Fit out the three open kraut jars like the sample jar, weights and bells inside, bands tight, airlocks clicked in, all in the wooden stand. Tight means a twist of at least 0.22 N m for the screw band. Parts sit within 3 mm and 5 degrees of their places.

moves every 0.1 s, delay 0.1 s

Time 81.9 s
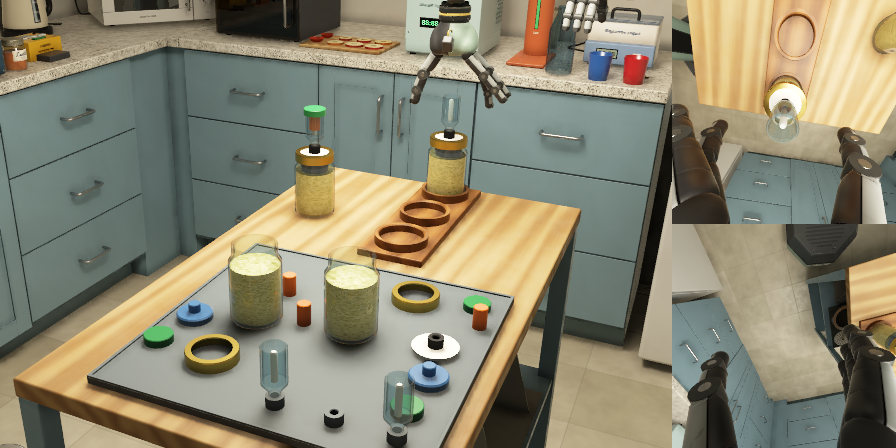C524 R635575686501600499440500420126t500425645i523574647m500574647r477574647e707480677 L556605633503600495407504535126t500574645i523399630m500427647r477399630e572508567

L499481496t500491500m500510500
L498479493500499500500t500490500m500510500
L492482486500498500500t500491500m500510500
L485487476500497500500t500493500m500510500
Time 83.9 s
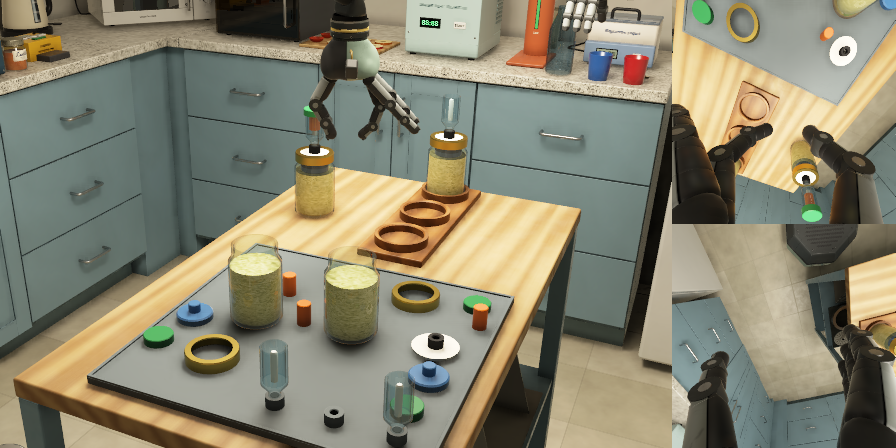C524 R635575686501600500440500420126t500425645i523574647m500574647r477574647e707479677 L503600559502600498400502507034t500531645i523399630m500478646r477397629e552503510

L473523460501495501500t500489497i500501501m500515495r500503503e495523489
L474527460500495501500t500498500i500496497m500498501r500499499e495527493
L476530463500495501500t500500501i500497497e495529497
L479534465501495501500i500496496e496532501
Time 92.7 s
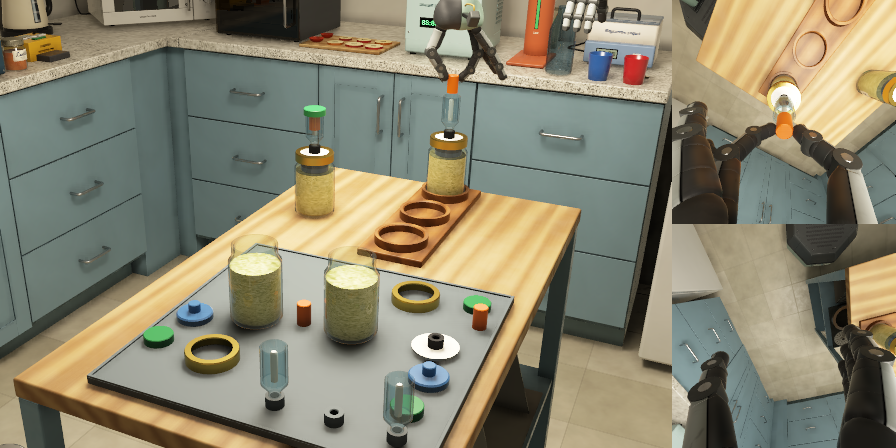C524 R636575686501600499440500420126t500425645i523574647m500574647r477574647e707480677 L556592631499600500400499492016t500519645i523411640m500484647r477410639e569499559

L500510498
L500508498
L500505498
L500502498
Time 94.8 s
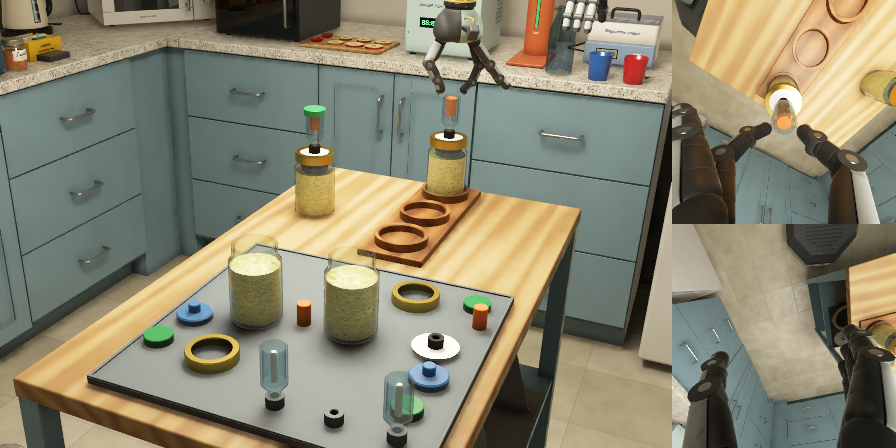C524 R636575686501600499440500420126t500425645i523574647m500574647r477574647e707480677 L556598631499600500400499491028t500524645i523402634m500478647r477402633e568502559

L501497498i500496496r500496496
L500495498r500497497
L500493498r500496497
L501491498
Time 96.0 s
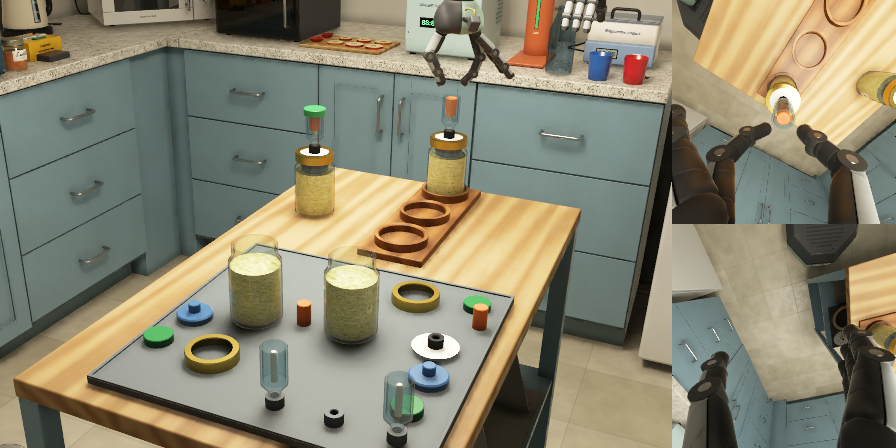C524 R635575686501600500440500420126t500425645i523574647m500574647r477574647e706480678 L556594630499600500400499491028t500524645i523398629m500478646r477397629e568500559

B507464553
B509458561
B509457561
B509459559
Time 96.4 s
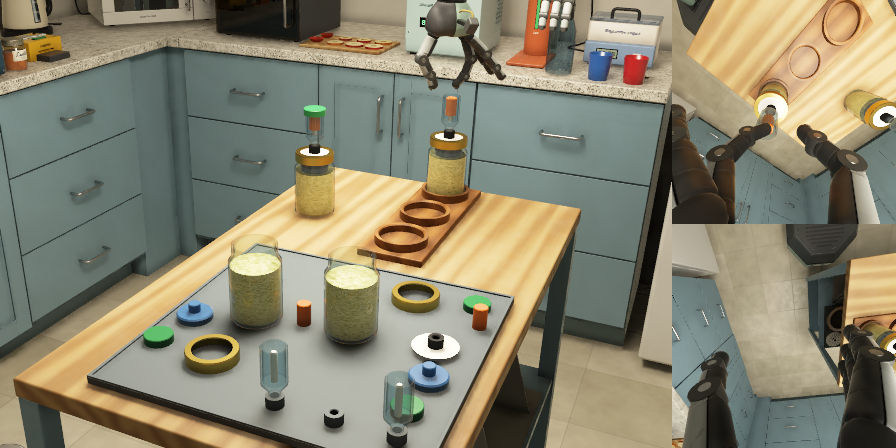C524 R619575691501600500454500411126t500425645i523574647m500574647r477574647e693480692 L551594623499600500403499474028t500524645i523398629m500478646r477397629e574500555

B507468547
B504478534
B502490516
hold
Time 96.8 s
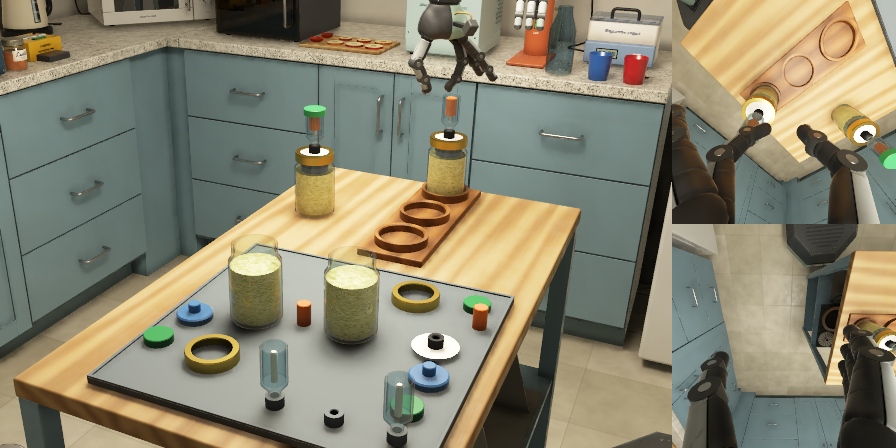C524 R607575694501600499466500406126t500425645i523574647m500574647r477574647e678479706 L547594618499600500407499462028t500524645i523398629m500478646r477397629e580500552

hold
hold
hold
hold
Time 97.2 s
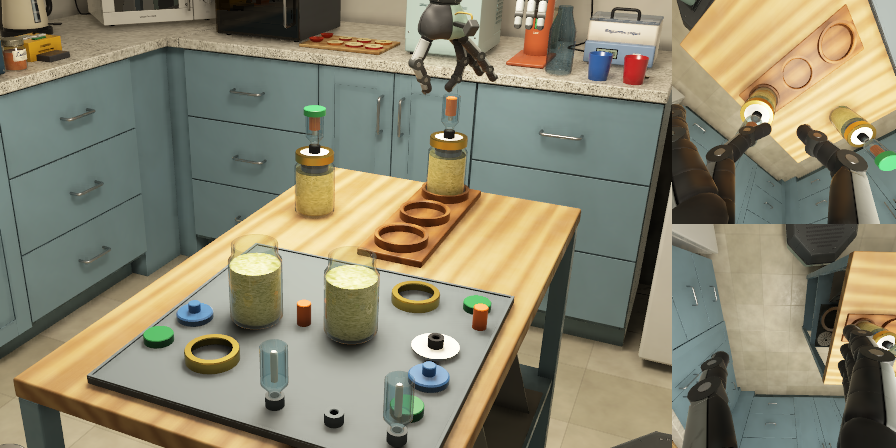C524 R606574693501600500466500406126t500425645i523574647m500574647r477574647e677479706 L547594616499600500407499462028t500524645i523398629m500478646r477397629e580500552

hold
hold
hold
L500499491t500501500m500499500
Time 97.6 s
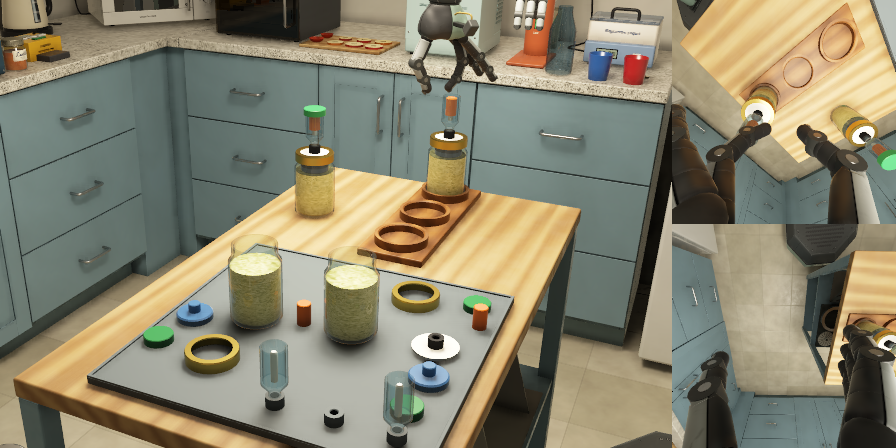C524 R607575694501600500466500406126t500425645i523574647m500574647r477574647e677480706 L547594617499600500407499462028t500524645i523398629m500478646r477397629e580500552

L498499484500501500500t500505500m500495500
L494499474500502500500t500508500m500492500
L492499465500502500500t500510500m500490500
L490499455500502500500t500509500m500491500
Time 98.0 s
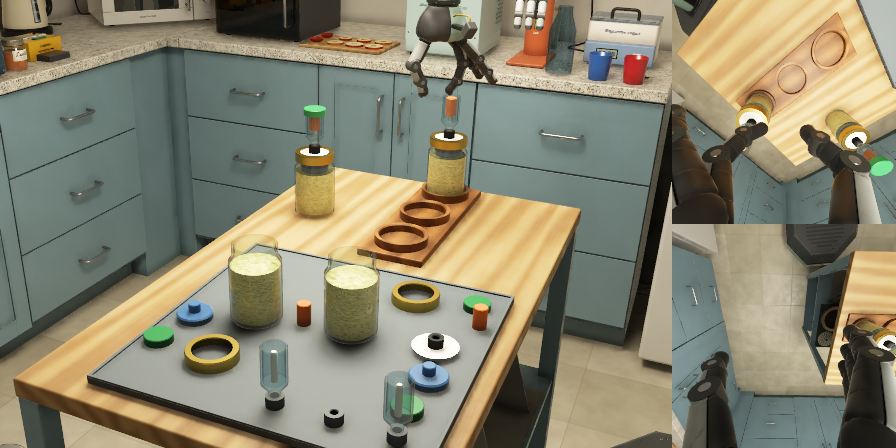C524 R607575694501600500466500406126t500425645i523574647m500574647r477574647e677480706 L545594609499600500407499464039t500529645i523398629m500472647r477397629e579499546

R501499498 L489500448500503500500
L489500445500504500500
L489499446500503500500m500499500e501495460
L489499445500503500500
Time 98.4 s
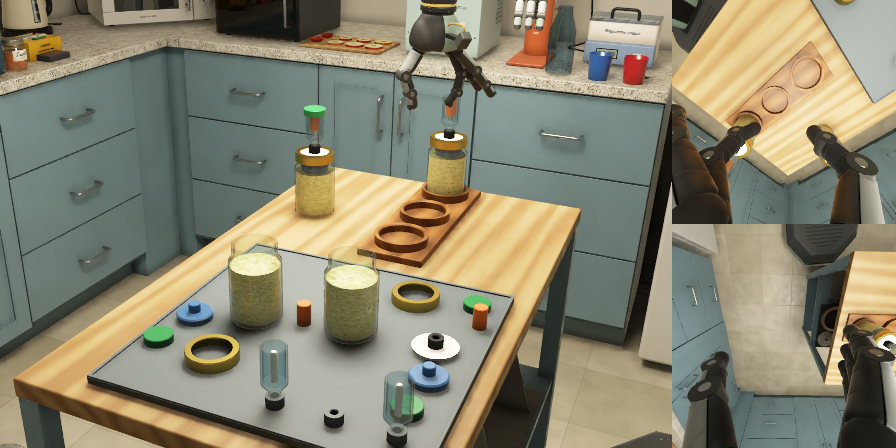C524 R607575693501600500466500406126t500425645i523574647m500574647r477574647e677480706 L541594591499600500405499468052t500536645i523398629m500465646r477397629e576498528

L490499446500503499500
L490499445500503499500
L490499446500503500500
L491500445499503500500e509499468
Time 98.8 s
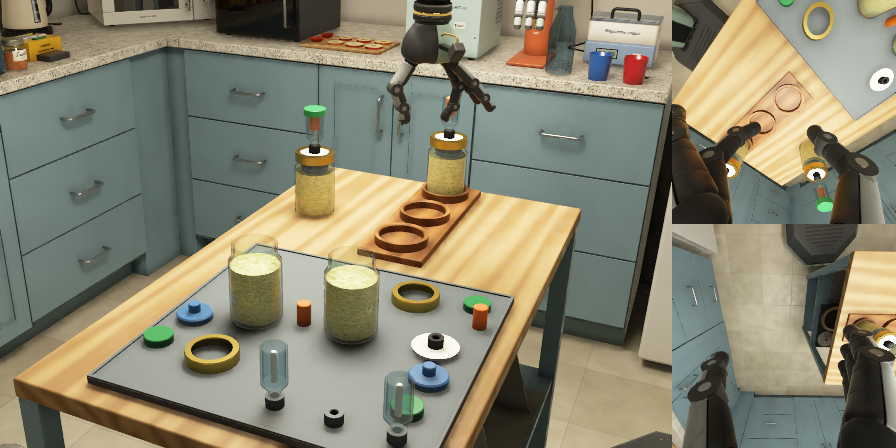C524 R607575693501600500466500406126t500425645i523574647m500574647r477574647e677480706 L535594564499600501404500473053t500536645i523398629m500465646r477397629e578497509

L492500444499503500500e510499470
L492500445500504500500e510501471
L492501446500504500500
L492503446500503500500
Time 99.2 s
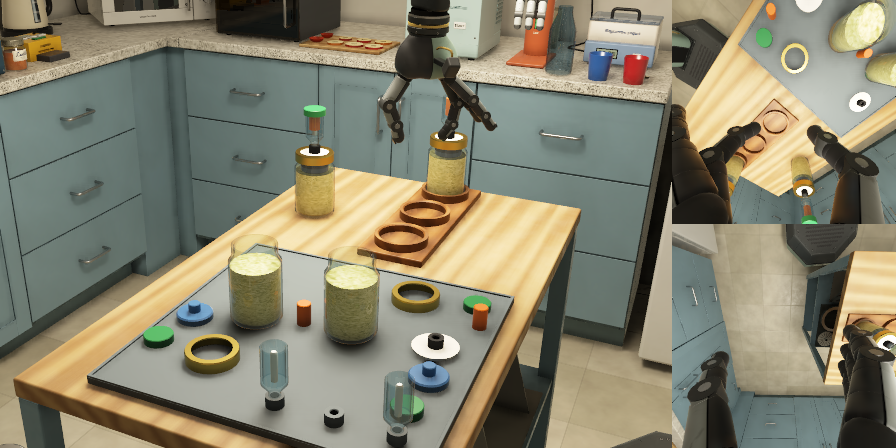C524 R607575693501600500466500406126t500425645i523574647m500574647r477574647e677480706 L531594543499600500403500478053t500536645i523398629m500465646r477397629e583497494

L492504447499503500500
L493507447499503500500e508514477
L494508446500503500500
L495511446500503500500
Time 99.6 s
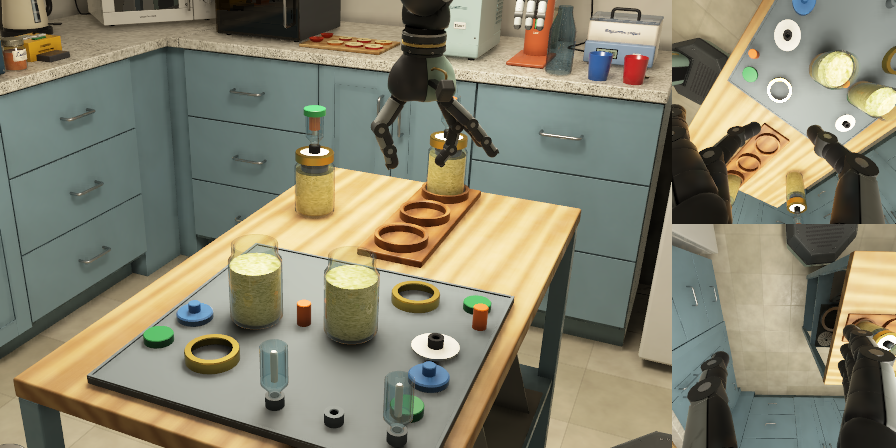C524 R607575693501600500466500406126t500425645i523574647m500574647r477574647e677480706 L527597517500600500401500483053t500536645i523398629m500465646r477397629e588501482

L495512447499503500500
L495514448499503501500e505517486
L495516448500503501500e503522487
L496519449500503500500e501522491
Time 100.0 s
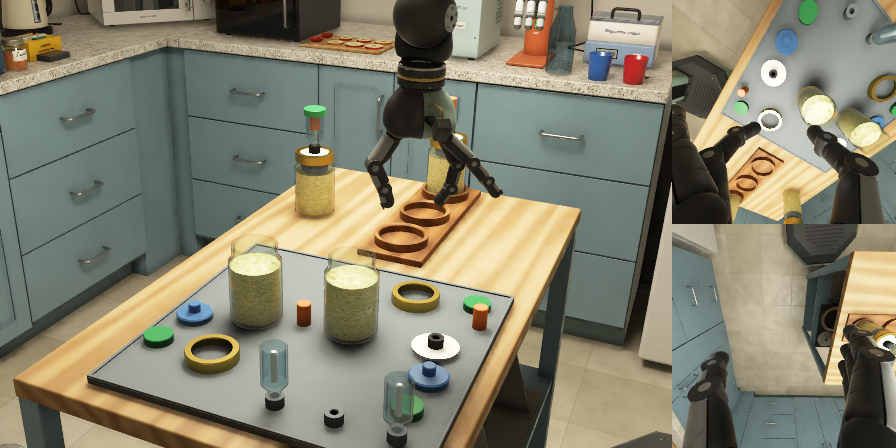C524 R607575693501600500466500406126t500425645i523574647m500574647r477574647e677480706 L524603494500600500401500488053t500536645i523398629m500465646r477397629e592507474

L496522451499503500500e500519495
L496525453499503501500e498519498
L497527456500503501500e495521502
L498531457500503500500e492524505
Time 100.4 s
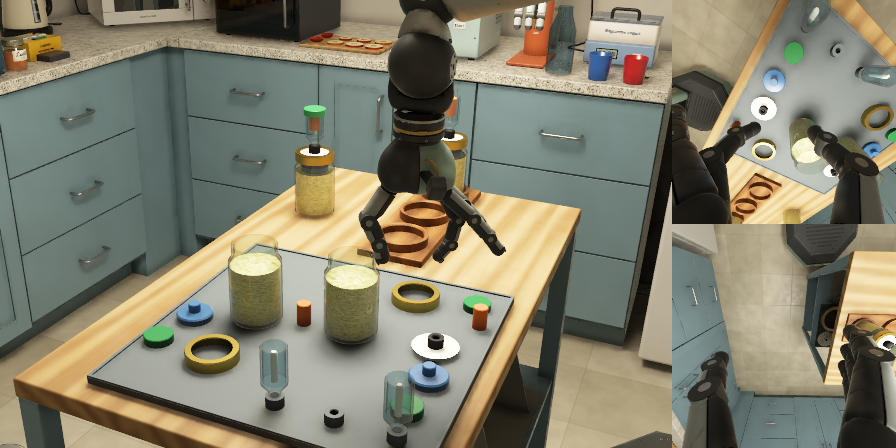C524 R606575693501600500466500406126t500425645i523574647m500574647r477574647e677480706 L522613473500600500400500493053t500536645i523398629m500465646r477397629e593516470

L498534461500503501500e491528508
L498539466499504501500e488533513
L499543471499503501500e487536518
L500542480500503501500
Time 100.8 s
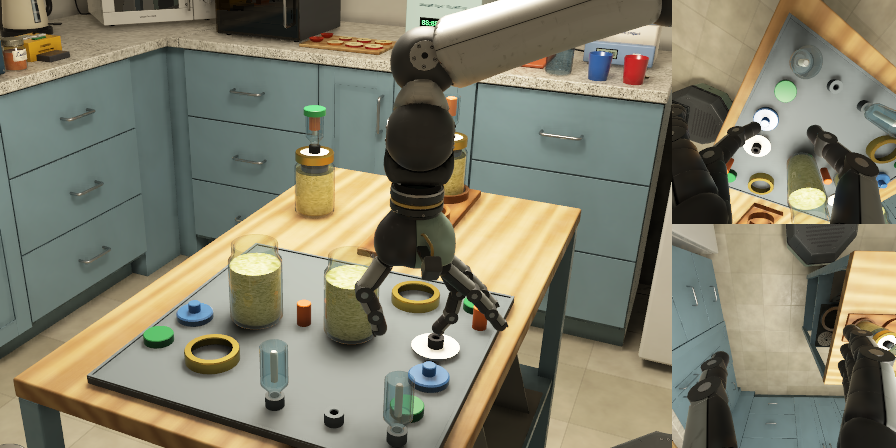C524 R607575693501600500466500406126t500425645i523574647m500574647r477574647e677479706 L521630456501600500400501498053t500536645i523398629m500465646r477397629e589528473

L500534490500502501500
L501525496
L501517499499501500500
L501508500
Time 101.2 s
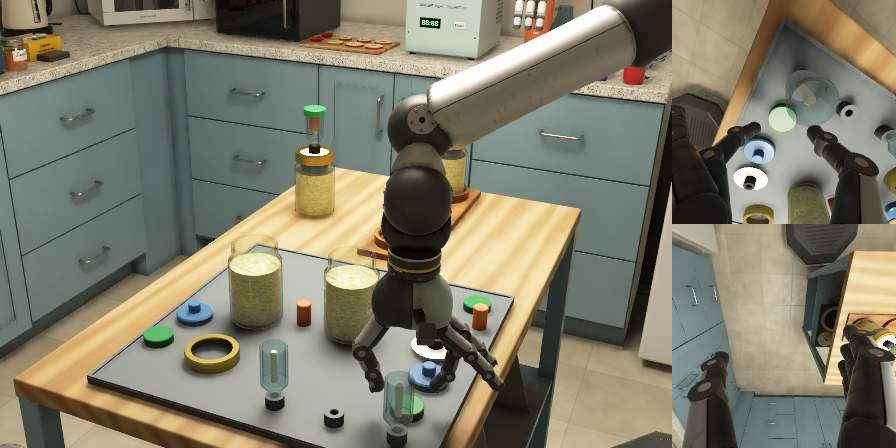C524 R606575693501600500466500406126t500425645i523574647m500574647r477574647e677480706 L520644451501600500400501500053t500536645i523398629m500465646r477397629e585541480

hold
hold
L502498501500500501500
hold
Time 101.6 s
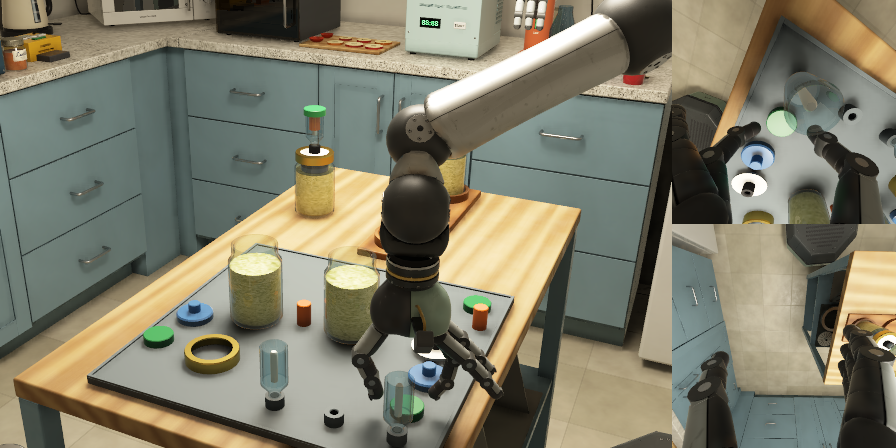C524 R606575693501600500466500406126t500425645i523574647m500574647r477574647e677480706 L520646451501600500400501501053t500536645i523398629m500465646r477397629e584543483

hold
hold
hold
L503498502
L503497504
